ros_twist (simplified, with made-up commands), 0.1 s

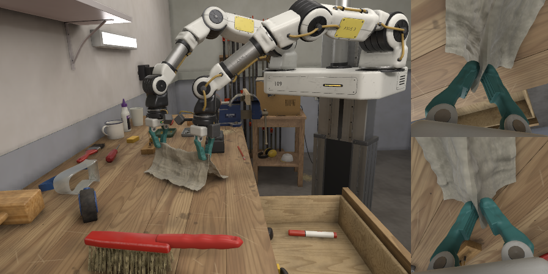R 547 -311 970, 1 0 -100, 100 7 1, 2. L 531 -101 970, 5 -3 -100, -100 -7 -4, 2. Camera 1056 519 1238, -63 -73 -25, -75 66 -5

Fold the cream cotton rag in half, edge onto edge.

right_twist: {linear: {x: 0.151, y: 0.013, z: 0.145}, angular: {x: 0.01, y: -0.20, z: 0.01}}
right_gripper: {position: 0.006}
left_twist: {linear: {x: 0.143, y: 0.023, z: 0.143}, angular: {x: -0.15, y: -0.39, z: -0.05}}
left_gripper: {position: 0.000}
